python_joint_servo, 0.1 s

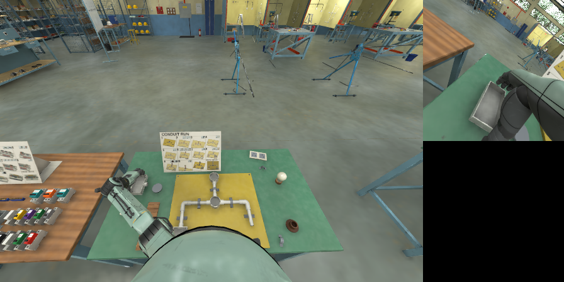R joints -53 30 63 -30 -69 58, 554 498 45, 1 4 -100, 100 2 1, 115, tips 20 -27 139, 27 140 141, 5 140 141, -16 141 137. Torso joints 780. Base. Head 0 45. Camera 114 0 891, 71 0 -71, 0 -100 0
arm.servo_j([-0.931, 0.532, 1.093, -0.518, -1.202, 1.008])
arm.gripper.move(0.115)
arm.move_thumb(0.020, -0.027, 0.139)
arm.move_index(0.027, 0.140, 0.141)
arm.move_middle(0.005, 0.140, 0.141)
arm.move_ring(-0.016, 0.141, 0.137)
torso.move(0.780)
base.move(0.000, 0.000, 0.000)
head.move(-0.001, 0.784)

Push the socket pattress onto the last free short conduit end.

arm.servo_j([-0.935, 0.526, 1.106, -0.521, -1.209, 1.009])
arm.move_index(0.027, 0.139, 0.141)
arm.move_middle(0.005, 0.139, 0.142)
base.move(0.025, 0.000, 0.000)
